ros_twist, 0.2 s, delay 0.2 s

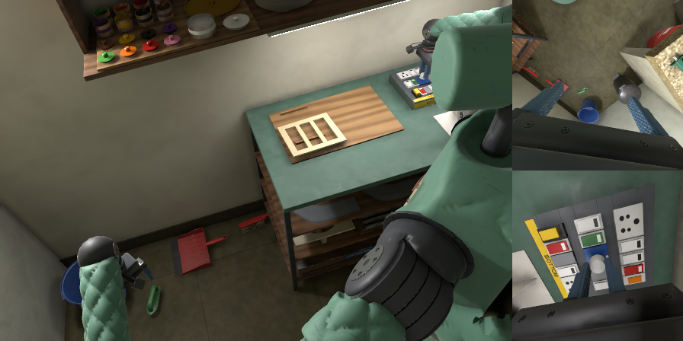R 512 -966 913, 0 0 -100, 82 -57 0, 25. L 649 499 1094, 0 0 -100, 0 100 0, 110. Base. Camera 16 539 2076, 49 -43 -76, -76 -64 -12

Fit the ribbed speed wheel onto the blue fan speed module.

right_twist: {linear: {x: -0.001, y: 0.006, z: -0.051}, angular: {x: 0.00, y: 0.00, z: 0.00}}
right_gripper: {position: 0.000}
left_twist: {linear: {x: -0.003, y: 0.005, z: -0.001}, angular: {x: 0.00, y: 0.00, z: 0.00}}
left_gripper: {position: 0.110}
cmd_vel: {linear: {x: 0.000, y: 0.000}, angular: {z: 0.00}}
